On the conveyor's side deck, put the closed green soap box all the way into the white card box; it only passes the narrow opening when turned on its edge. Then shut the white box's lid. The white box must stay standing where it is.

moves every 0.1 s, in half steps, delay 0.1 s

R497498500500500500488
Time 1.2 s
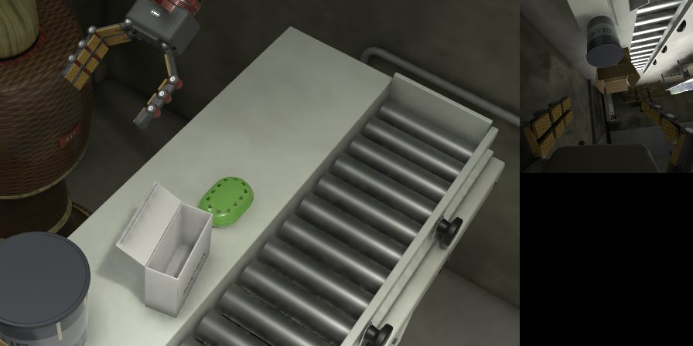C550 R467727471448550430576490436132e423642565

R507506508503498497500
R520522520509496495500
R534540537515494493500
R547556549521492490500
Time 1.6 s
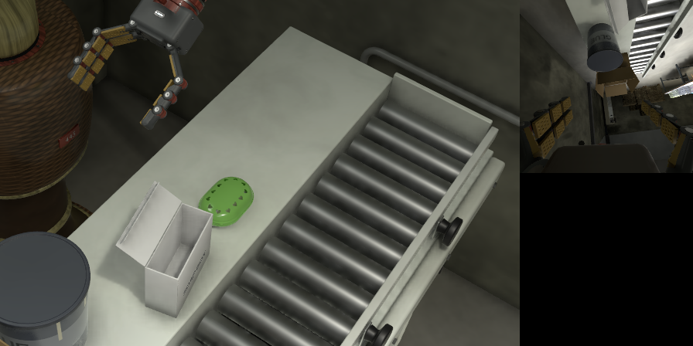C550 R470730474451553431577490437130e424642565

R555564555522492489500
R558564555522490489500
R558566555521488490500
R555566555519488491500
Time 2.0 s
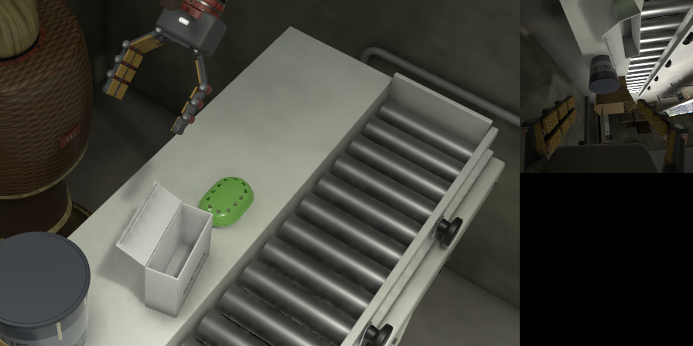C550 R483744485459566437581494441120e429643565

R554568554518490493500
R554570551516488494500
R553574549513488497500
R550574549511486498500
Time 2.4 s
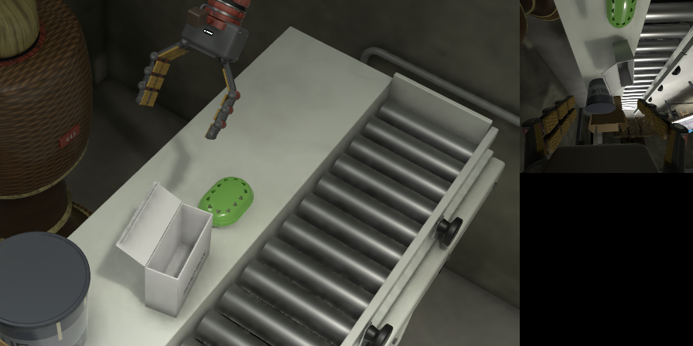C550 R494757495465573442584497446120e436646565

R550576546507486499500
R548578543503486500500
R547582539500486503500
R544584533497484505500
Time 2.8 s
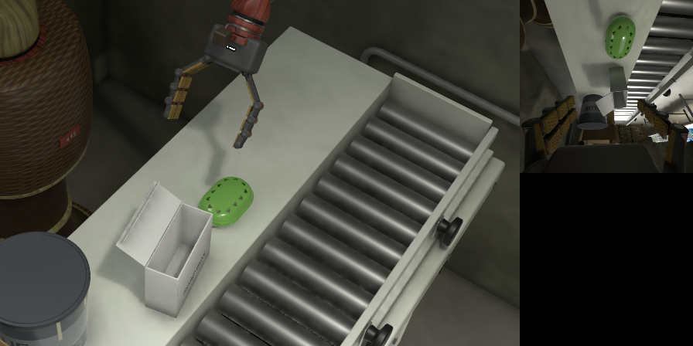C550 R506776506471576441590500456120e448653565

R543586529491484508500
R541590526486484512500
R538584520484486512500
R530574514481486511500
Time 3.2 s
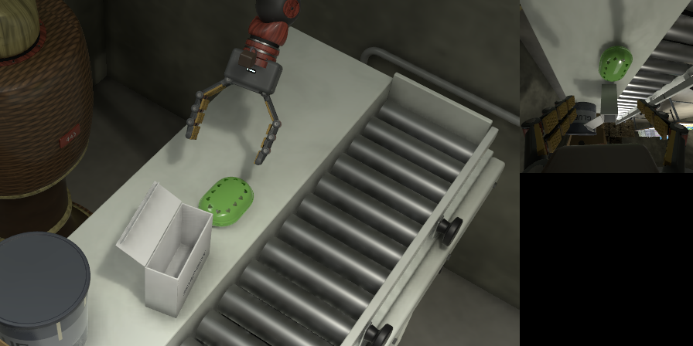C550 R515792512472570434593504464120e466665568

R522556507481488509500
R514542504485492507500
R507522502491494502500
hold
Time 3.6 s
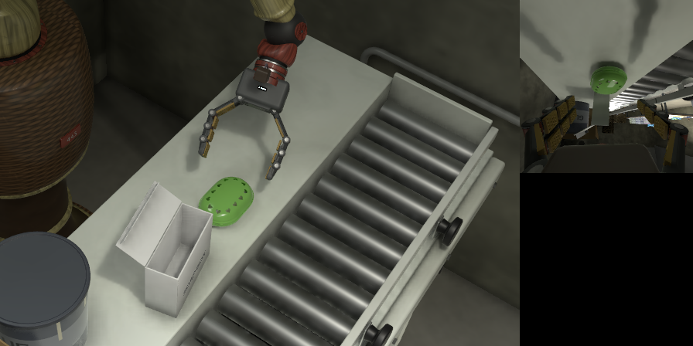C550 R521807514472558423595508471120e479679571

hold
R496496498500500500500
R499498498
hold
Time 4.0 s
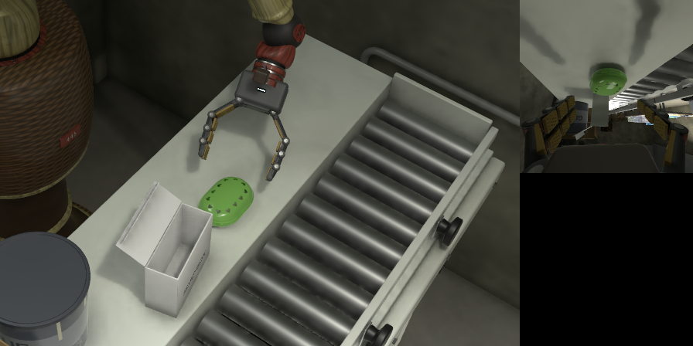C550 R521807514473557423596507472120e480681572

R499502498496500501500
R496508495490500504500
R495520494483500504500
R495528491477498507494
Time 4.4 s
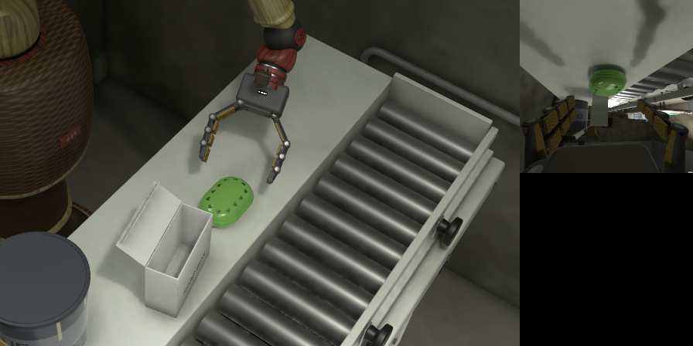C550 R521809514472553420595507471120e482683572

R494534490471498509500
R495534491470498508487
R495532491474498507500
R493528492478500505484
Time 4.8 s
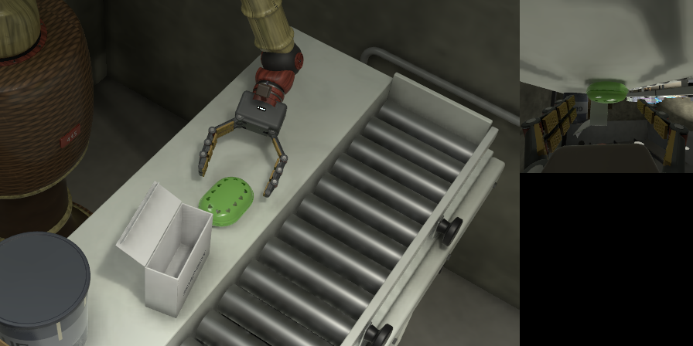C550 R521816512470534411595507470120e491698574

R495520494487500503500
R495514497
R497506497
R496502498
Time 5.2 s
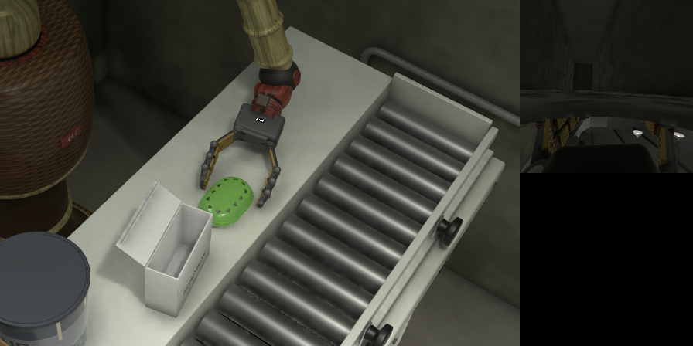C550 R520821511469526409595507470104e495708575

hold
R497496500500500500469
hold
hold
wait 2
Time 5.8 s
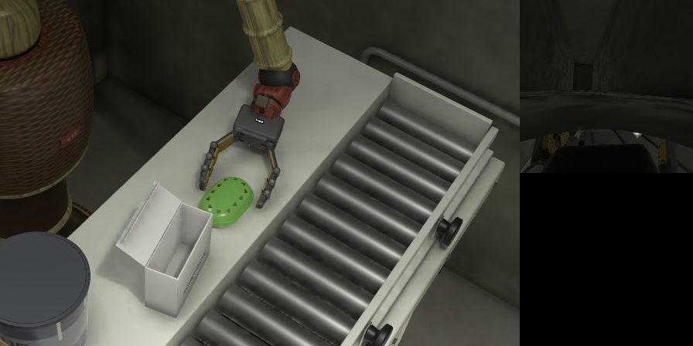C550 R521821511469526409595507470104e496709575

hold
hold
hold
hold
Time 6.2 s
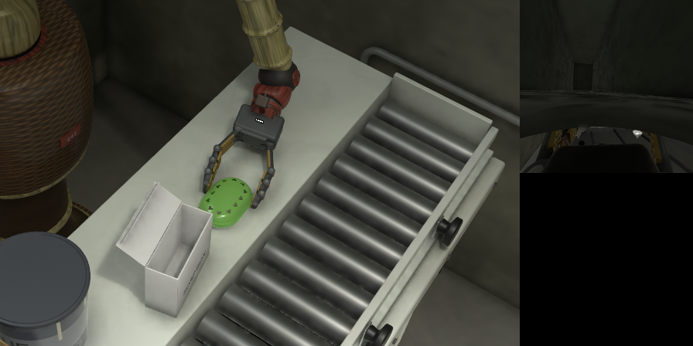C550 R520821511469526409595507470085e496709575

hold
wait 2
R497476500502502496500
R496452498503506492500
R496428495510514484500
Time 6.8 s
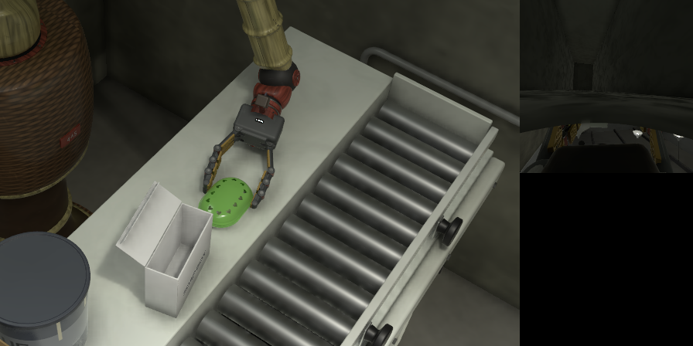C550 R520820511469527409595507469085e495707575

R493422495514522477500
R495420494517526474500
R493424492516526476500
R494430490516526476500
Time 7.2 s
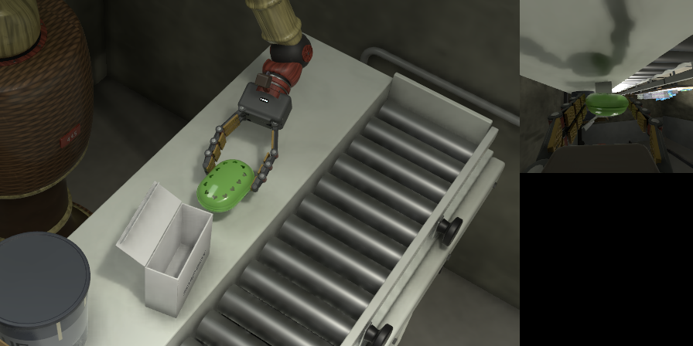C550 R520805510462540417590496457084e487690571

R491434487516526476500
R490438485516524476500
R487442482515524474500
R487446482516524473500
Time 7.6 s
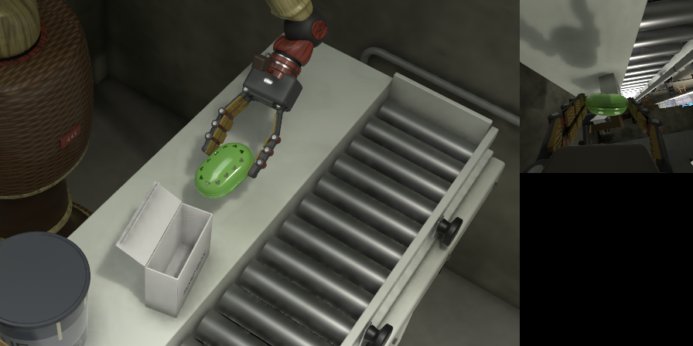C550 R519793508457555428581488442084e477676566

R486448481517526474500
R486452478516526476500
R486456475516524476500
R485460473515524474500
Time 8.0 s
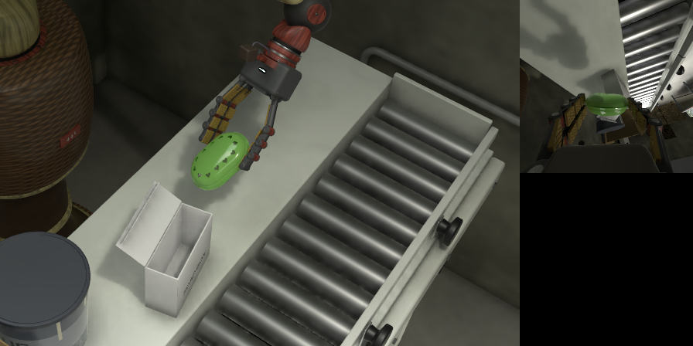C550 R516782503458573446564481425084e466665561

R482464473515524474500
R482466470517524474500
R481468469517524474500
R480474467516524476500
